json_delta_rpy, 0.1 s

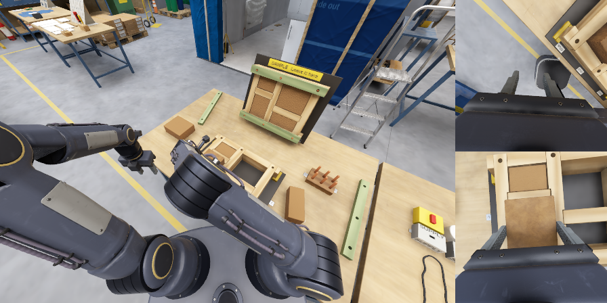R 478 99 127, 39 -29 -87, -60 -80 0, 104. L 383 341 192, 0 -1 -100, 0 -100 1, 51. Base. Head 0 53. Camera 47 2 773, 61 0 -80, 0 -100 0

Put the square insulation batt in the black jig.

{"right": {"position": {"x": -0.4, "y": 0.7, "z": -9.6}, "grip": 0.86}}
